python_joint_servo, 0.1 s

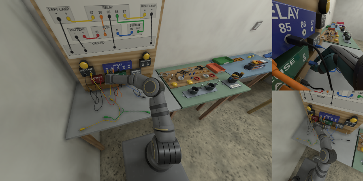R joints 12 56 55 78 -99 83 164, 640 79 128, 64 0 -77, 1 -100 1, 4, tips 14 25 104, 14 46 105, 5 37 55. Torso joints 518. Base. Head -15 48. Camera 16 139 669, 65 -17 -74, -26 -97 0
arm.servo_j([0.210, 0.974, 0.966, 1.370, -1.729, 1.441, 2.861])
arm.gripper.move(0.004)
arm.move_thumb(0.014, 0.025, 0.104)
arm.move_index(0.014, 0.046, 0.105)
arm.move_middle(0.005, 0.037, 0.055)
torso.move(0.518)
base.move(0.000, 0.000, 0.000)
head.move(-0.260, 0.839)

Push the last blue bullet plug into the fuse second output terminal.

arm.servo_j([0.217, 0.973, 0.964, 1.360, -1.729, 1.432, 2.848])
arm.gripper.move(0.000)
arm.move_thumb(0.015, 0.031, 0.103)
arm.move_index(0.015, 0.040, 0.104)
head.move(-0.259, 0.839)
